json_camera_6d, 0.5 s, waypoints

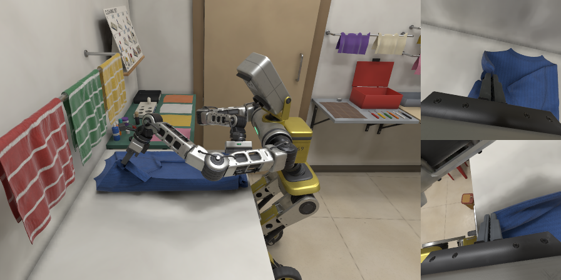R 119 127 1132, 1 98 -17, -100 0 -5, 2. L -341 82 1083, -60 73 34, -3 -44 90, 3. Base. Camera 1526, 2 -88 -48
{"right": {"position": [0.119, 0.127, 1.132], "rotation": [0.046, -0.175, -0.983, -0.999, -0.003, -0.047], "gripper": 0.002}, "left": {"position": [-0.341, 0.082, 1.083], "rotation": [-0.801, -0.525, -0.287, -0.032, -0.440, 0.897], "gripper": 0.003}, "base": [0.000, 0.000, 0.000]}

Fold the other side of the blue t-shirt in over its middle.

{"right": {"position": [0.117, 0.113, 1.167], "rotation": [0.046, -0.192, -0.980, -0.999, -0.005, -0.046], "gripper": 0.000}, "left": {"position": [-0.343, 0.058, 1.142], "rotation": [-0.802, -0.531, -0.274, -0.036, -0.415, 0.909], "gripper": 0.001}, "base": [0.000, 0.000, -0.001]}
